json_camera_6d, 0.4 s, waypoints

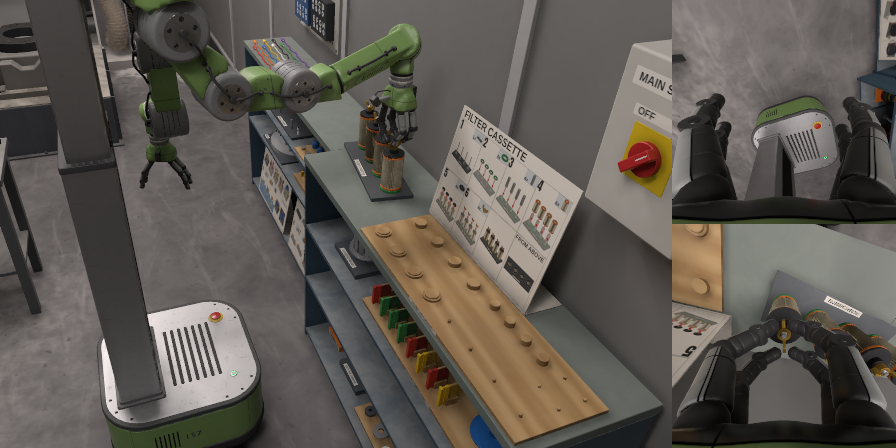R 157 -225 1559, -3 82 57, -59 -47 65, 9, tips 18 -13 146, 18 12 146, -18 12 146, -18 -11 145. L -562 -137 1958, -3 82 57, 100 2 2, 126, tips 18 74 147, 18 -74 147, -18 -74 147, -18 74 147. Base. Camera 1622, 3 -82 -57
{"right": {"position": [0.157, -0.225, 1.559], "rotation": [-0.804, 0.320, -0.502, -0.594, -0.467, 0.655], "gripper": 0.009, "thumb": [0.018, -0.013, 0.146], "index": [0.018, 0.012, 0.146], "middle": [-0.018, 0.012, 0.146], "ring": [-0.018, -0.011, 0.145]}, "left": {"position": [-0.562, -0.137, 1.958], "rotation": [-0.001, -0.566, 0.824, 1.000, 0.022, 0.016], "gripper": 0.126, "thumb": [0.018, 0.074, 0.147], "index": [0.018, -0.074, 0.147], "middle": [-0.018, -0.074, 0.147], "ring": [-0.018, 0.074, 0.147]}, "base": [0.000, 0.000, 0.000]}

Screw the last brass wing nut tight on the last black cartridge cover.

{"right": {"position": [0.157, -0.218, 1.564], "rotation": [-0.802, 0.319, -0.504, -0.596, -0.468, 0.653], "gripper": 0.013, "thumb": [0.018, -0.014, 0.146], "index": [0.018, 0.014, 0.146], "middle": [-0.018, 0.014, 0.146], "ring": [-0.018, -0.014, 0.147]}, "left": {"position": [-0.562, -0.137, 1.958], "rotation": [-0.001, -0.567, 0.824, 1.000, 0.021, 0.016], "gripper": 0.126, "thumb": [0.018, 0.074, 0.147], "index": [0.018, -0.074, 0.147], "middle": [-0.018, -0.074, 0.147], "ring": [-0.018, 0.074, 0.147]}, "base": [0.000, 0.000, 0.000]}
